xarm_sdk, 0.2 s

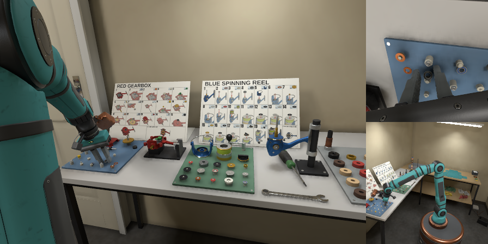R 622 351 17, 20 -14 -97, -31 93 -19, 24. Base. Camera -18 -216 430, 89 31 -33, 31 -95 -7
arm.set_servo_cartesian([621.6, 350.5, 17.4, -168.7, 8.3, -160.0])
arm.set_gripper_position(189)
base.move(0.0, 0.0, 0.0)

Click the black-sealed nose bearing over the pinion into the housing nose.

arm.set_servo_cartesian([621.8, 350.5, 17.0, -168.6, 8.3, -160.0])
arm.set_gripper_position(158)
